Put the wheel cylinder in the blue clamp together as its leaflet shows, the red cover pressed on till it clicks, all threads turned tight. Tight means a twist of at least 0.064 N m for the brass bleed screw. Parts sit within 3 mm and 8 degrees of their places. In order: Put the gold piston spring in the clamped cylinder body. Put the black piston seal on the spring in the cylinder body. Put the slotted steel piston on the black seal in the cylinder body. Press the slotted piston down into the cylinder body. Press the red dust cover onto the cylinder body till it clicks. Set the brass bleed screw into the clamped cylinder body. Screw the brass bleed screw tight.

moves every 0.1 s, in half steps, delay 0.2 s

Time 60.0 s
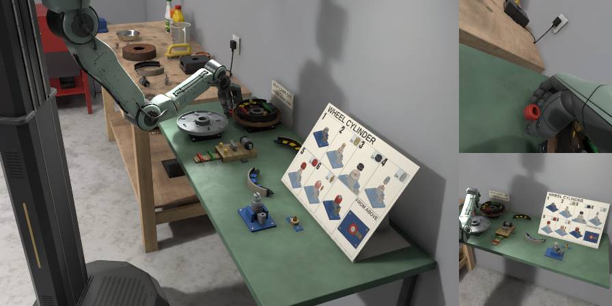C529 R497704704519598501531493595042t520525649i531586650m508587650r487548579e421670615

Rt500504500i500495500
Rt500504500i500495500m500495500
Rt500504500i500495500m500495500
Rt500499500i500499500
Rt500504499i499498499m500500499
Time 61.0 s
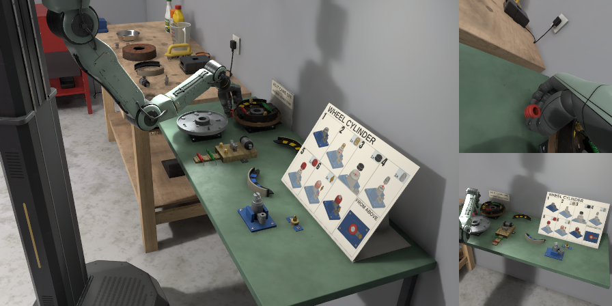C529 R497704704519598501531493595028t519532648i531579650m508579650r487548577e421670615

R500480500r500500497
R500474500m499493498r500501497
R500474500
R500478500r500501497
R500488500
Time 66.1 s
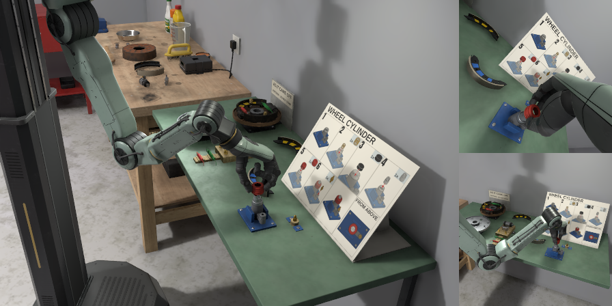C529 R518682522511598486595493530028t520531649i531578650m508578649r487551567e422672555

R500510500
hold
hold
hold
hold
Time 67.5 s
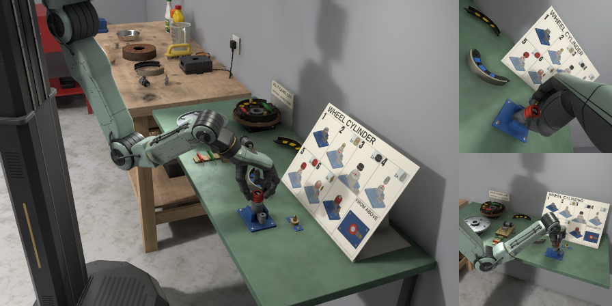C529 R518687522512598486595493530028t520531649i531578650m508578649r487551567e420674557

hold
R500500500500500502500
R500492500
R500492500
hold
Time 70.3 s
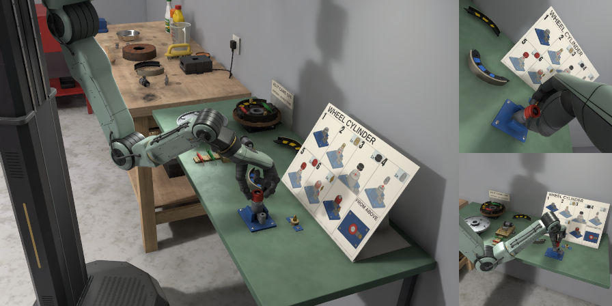C529 R518686522512598485595493530028t519531649i531578650m508578649r487551567e421673557

hold
hold
hold
hold
hold
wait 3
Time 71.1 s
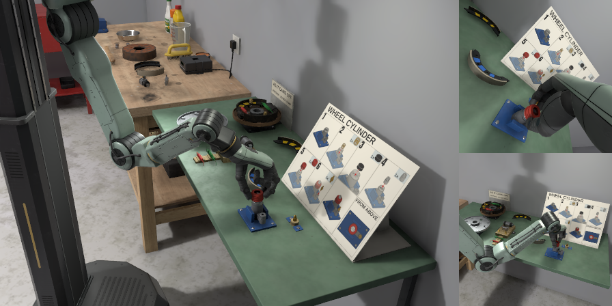C529 R518686522512598485595493530028t519531649i531578650m508578649r487551567e421673557

hold
hold
hold
hold
hold
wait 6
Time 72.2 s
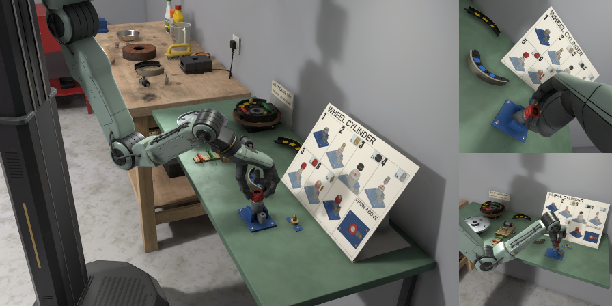C529 R518686522512598485595493530028t519531649i531578650m508578649r487551567e421673557

hold
hold
hold
hold
hold
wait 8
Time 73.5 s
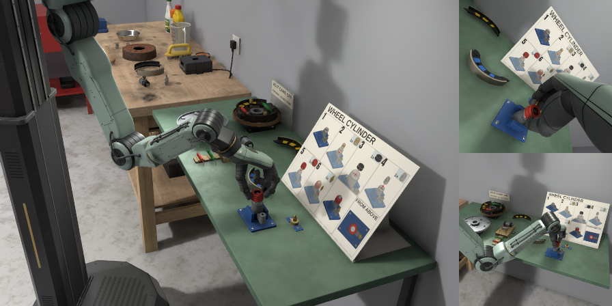C529 R518686522512598485595493530028t519531649i531578650m508578649r487551567e421673557

hold
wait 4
R502500500503500504500
R504502501505500509500
R506506499503500508500
R504508501
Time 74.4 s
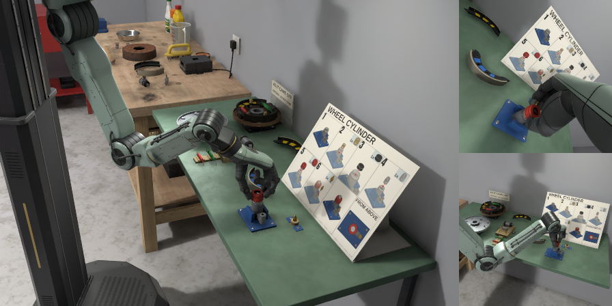C529 R518686523509599487595495530028t519531649i531578650m508578649r487551567e422672555

R502506502
R498502504
R498502504
R498504504
R496504501
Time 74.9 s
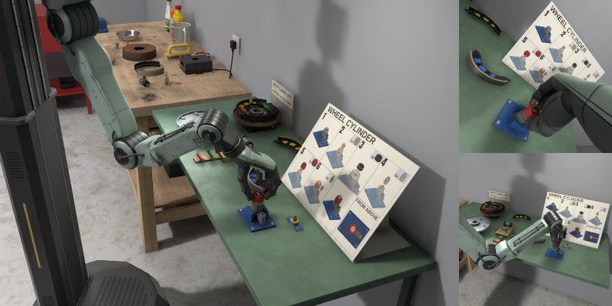C529 R519687523507599487595497530028t518531649i531577650m508578649r487551567e423672555

R494502499
R496502498t504516496
R501502496
R502502496
R504502499
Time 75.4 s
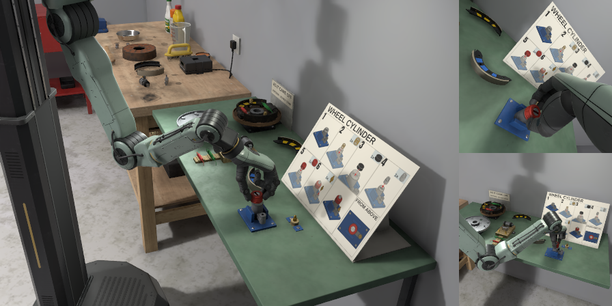C529 R518687522507599488595497530028t519531648i531577650m508578649r487551567e423672555

hold
R506502501
R506502503
R503502504
R499504504
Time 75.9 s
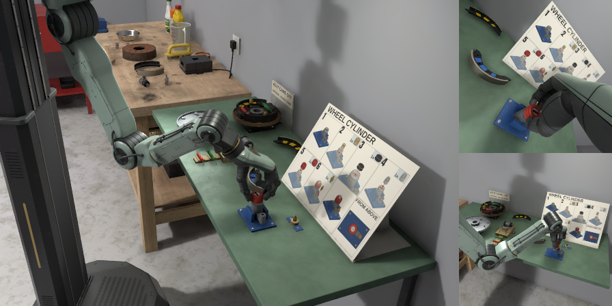C529 R519688522507599488595497530028t520531649i531577650m508578649r487551567e423672555

R498506502
R498506500
hold
hold
hold
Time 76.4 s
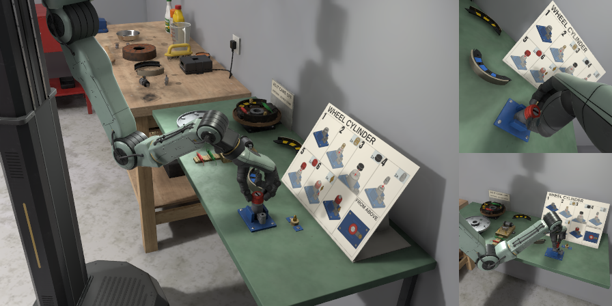C529 R518688523507599488595497530027t519531648i531578650m508578649r487551567e423672556

hold
R500504500t503521495i498489497m500493498r500500501
R500508500t505535488i497482494m500486495r500500502
R498514500t506547480i497476491m499480491r500500501
R498518502i497475490
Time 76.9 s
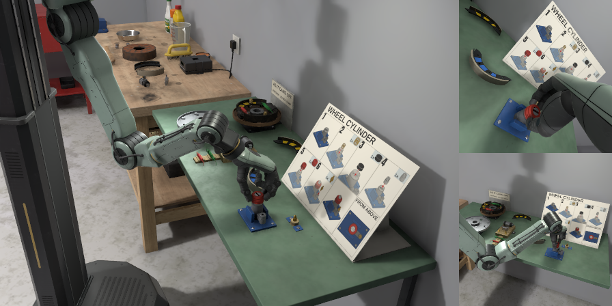C529 R518689522507599488595497530027t519532649i531578650m508578649r487551568e422672556

R498524502t506547479i497474490m499478491r500500499
R500530502
R500530500i496476491m500478490
R500530500
hold
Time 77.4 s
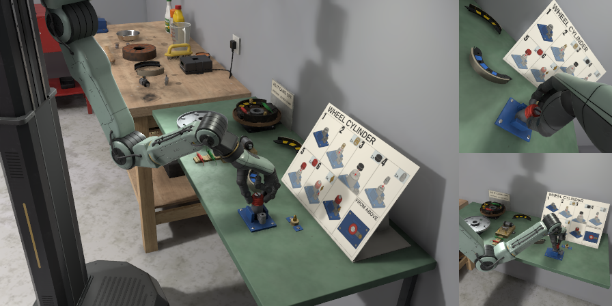C529 R518690522508599487595496530025t518533648i533577649m508578649r487551568e422673556

hold
hold
hold
R500532502
R500536502
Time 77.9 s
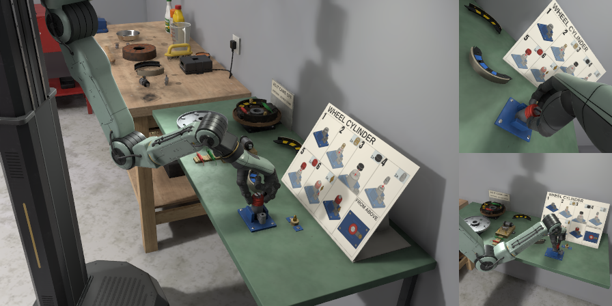C529 R518690522508599487595496530025t518533648i532577649m509578649r487551568e422673556

hold
hold
hold
hold
hold
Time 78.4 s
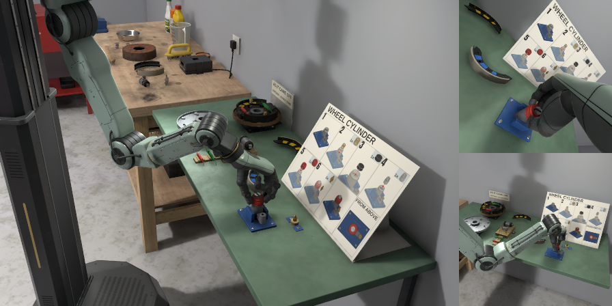C529 R518690522508599487595496529025t518533648i532576649m509578649r487551568e421673556

R500526500
R500514500
R500504500
R498496502
R498494502
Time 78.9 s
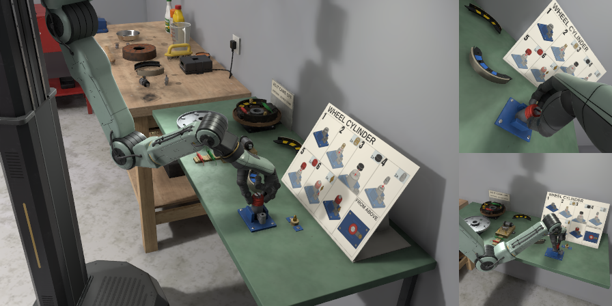C529 R518690522507599487595497530025t518533648i532576649m509578649r487551568e422673556

hold
hold
hold
hold
R498498502t504532489i497484495m499485494
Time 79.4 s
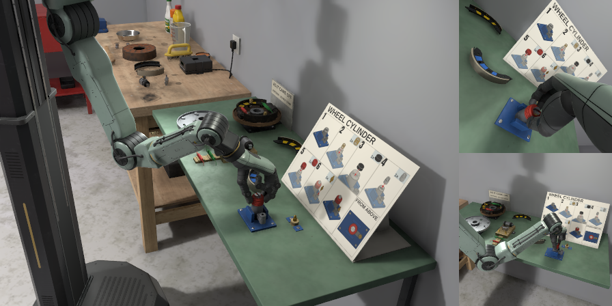C529 R518690522507599488595497530026t518533648i532577649m509578649r487551568e422673556

R498500502t501508498i499496499m500496499
Rt500499500i500501500m500501500
R498496502
R500474502
R500450500t500499500i500500499m500500499
R500440500t500497500i500503500m500502500
R500448500t501493500i500508500m500507500r500498504
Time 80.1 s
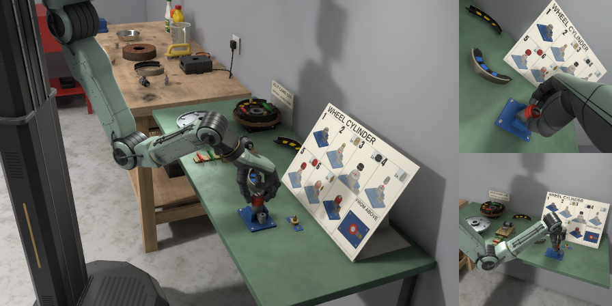C529 R518686523507599488595497530029t518531649i532578650m509580649r487551568e424672555

R500470500t501492500i499510501m500510501r500497507
Rt501493500i499508500m500509500r500498509
Rt501497500i499505500m500504500r500499507
Rr500500505
hold
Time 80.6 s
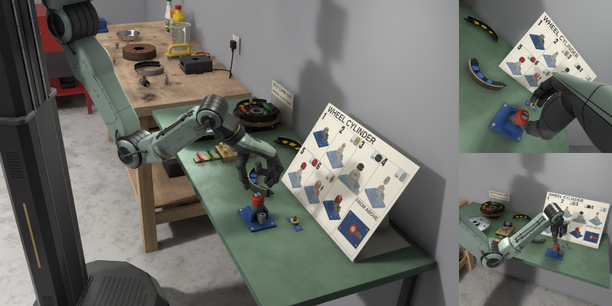C529 R518677523507599488595497530048t519522649i531589650m509590650r487548576e427670553

hold
Rr500500501
Rt500498501i499504501m499497499
Rt500488502i496514503m498482489
Rt500476501i493525501m498468469
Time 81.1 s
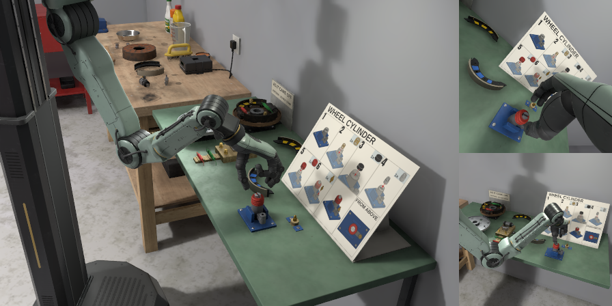C529 R518678523507599488595497530049t519522649i531590650m509590650r487548579e427670553

Rt501470498i492527498m500469455
Rt501476497i493521496m501481459
Ri495511497m501494472
Rt500495499
Rm500499493
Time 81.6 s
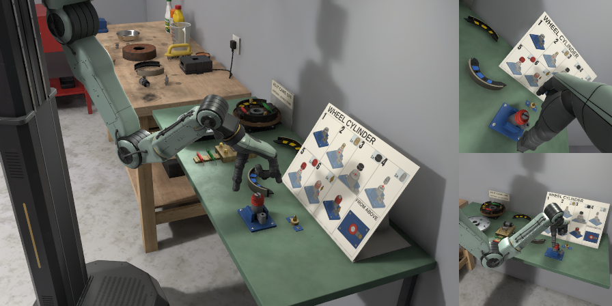C529 R518678523507599488595497530080t520489648i522624649m507554600r487548580e427670553

hold
hold
hold
hold
hold
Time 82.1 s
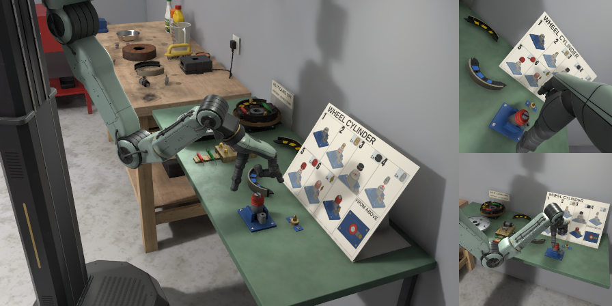C529 R518678523507599488595497530083t520487647i520625648m508552590r487548580e427670553

hold
hold
hold
hold
hold
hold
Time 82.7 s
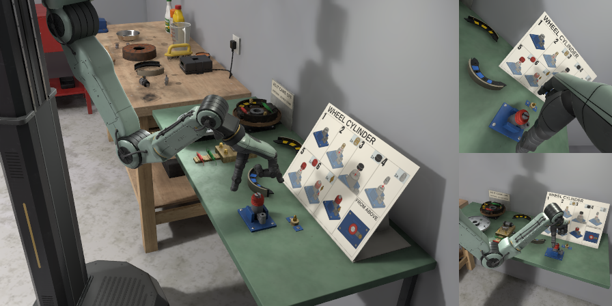C529 R518678523507599488595497530083t520487647i520625648m508552590r487548580e427670553

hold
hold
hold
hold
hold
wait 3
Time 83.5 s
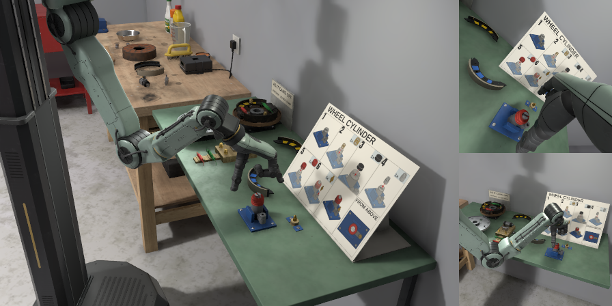C529 R518678523507599488595497530083t520487647i520625648m508552590r487548580e427670553

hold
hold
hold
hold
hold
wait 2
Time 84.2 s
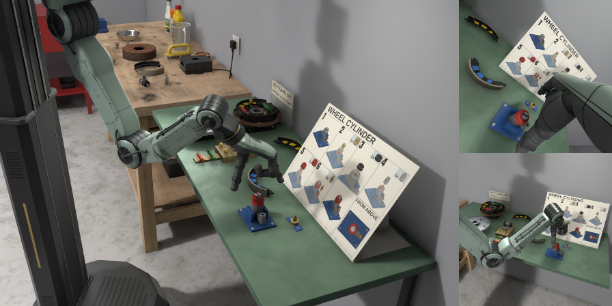C529 R518678523507599488595497530083t520487647i520625648m508552590r487548580e427670553

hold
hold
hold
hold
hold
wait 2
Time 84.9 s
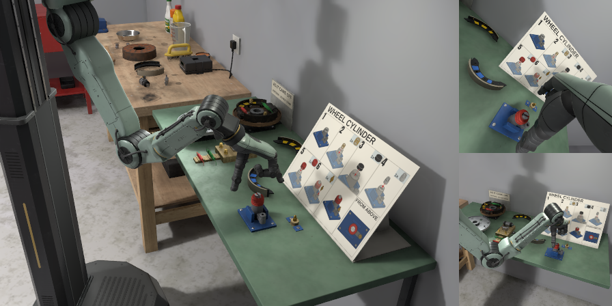C529 R518678523507599488595497530083t520487647i520625648m508552590r487548580e427670553

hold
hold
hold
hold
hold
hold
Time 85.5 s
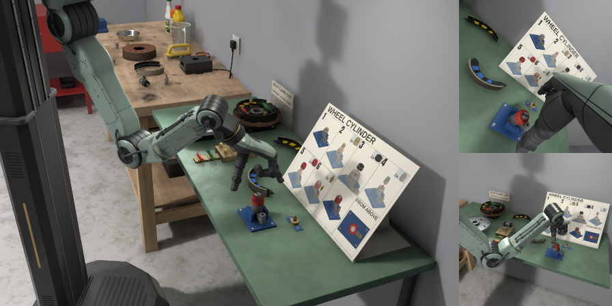C529 R518678523507599488595497530083t520487647i520625648m508552590r487548580e427670553

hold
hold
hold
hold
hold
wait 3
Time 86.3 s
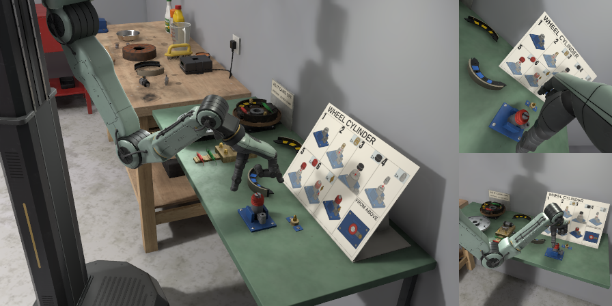C529 R518678523507599488595497530083t520487647i520625648m508552590r487548580e427670553

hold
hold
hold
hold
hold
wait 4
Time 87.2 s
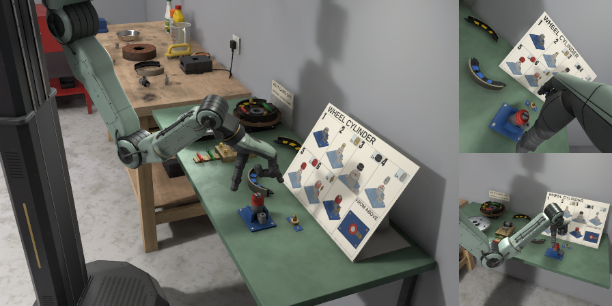C529 R518678523507599488595497530083t520487647i520625648m508552590r487548580e427670553

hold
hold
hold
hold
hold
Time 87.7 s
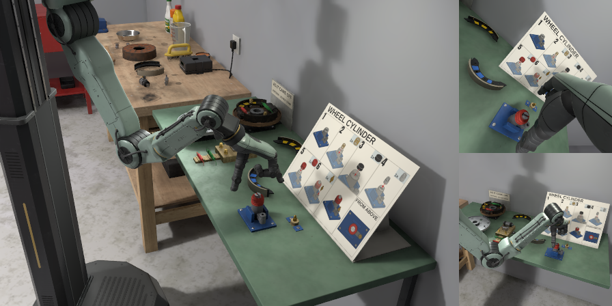C529 R518678523507599488595497530083t520487647i520625648m508552590r487548580e427670553

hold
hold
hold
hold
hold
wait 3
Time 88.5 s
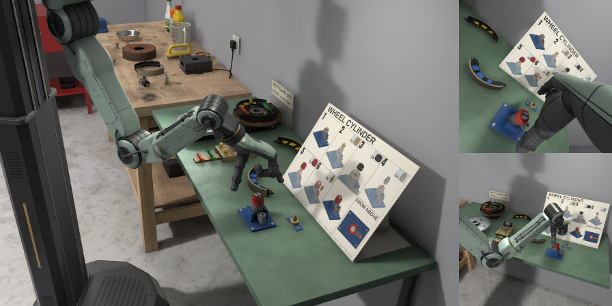C529 R518678523507599488595497530083t520487647i520625648m508552590r487548580e427670553

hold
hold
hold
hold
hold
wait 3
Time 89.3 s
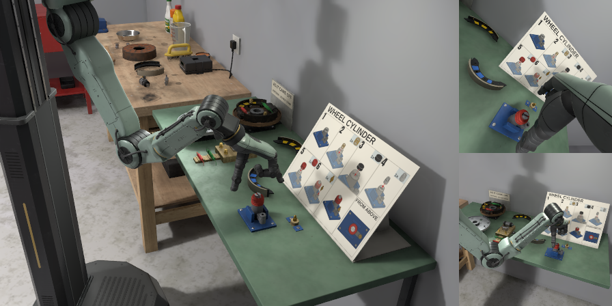C529 R518678523507599488595497530083t520487647i520625648m508552590r487548580e427670553

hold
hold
R506500499500498500500t500504501i500496501
R511500495502494500500t500507501i500493502
R513500496502492500500t500510501i500491501
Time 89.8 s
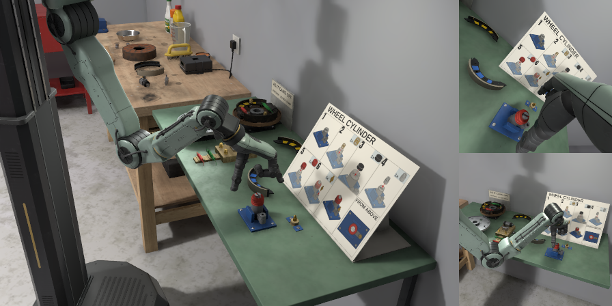C529 R518678523507599488595497530083t520487647i520625648m508552590r487548580e427670553

R513500496502494500500t500510500i500490500
R513498496502494500500t500510500i500489500
R513500496502492500500t499511500i499490500
R513502496502492500500t499511500i499490500
R515500494502492500500t500512500i500489500
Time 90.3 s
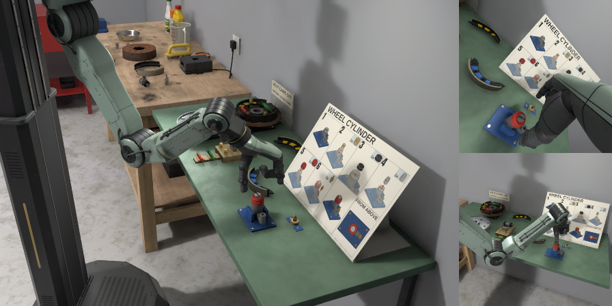C529 R522678521507599490593497537058t520503649i520608650m508552590r487548580e431667550

R517500494502492502500t500511500i500489500
R517502494502490502500t500510500i500489500
R517500496502490500500t500510500i500489500
R515500496502490500500t500509500i501489500
R517500494502490500500t500509500i501488500
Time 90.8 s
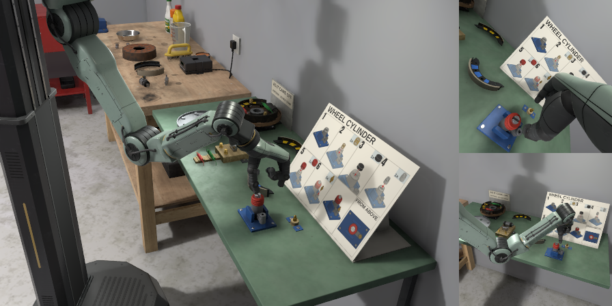C529 R526678520506600492590498544035t519518649i519593650m508552590r487548580e434664547

R519502494502490500500t500509500i501488500
R521504493502492500500t500510500i500495500
R523506493502492500500t500508500i500495500
R525504493502492500500t501509497i502489497m500500498r500500499
R525504493502492500500t500500499i500498500m500501500r500500501
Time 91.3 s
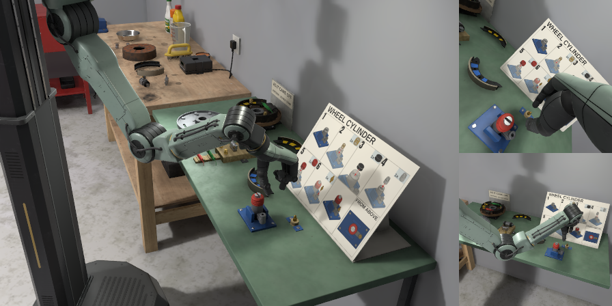C529 R532679518506600495585497553013t519534649i520579650m508552590r487548580e440658543

R525506491502492500500t500499500i499500500r500500501
R523506491502492500500t501513497i501489497m500500499r500500498
R523508493502492500500t500498501i500501500m500500501r500500499
R523512493502490500500t500499501
R521514493502490500500m500500501r500500501
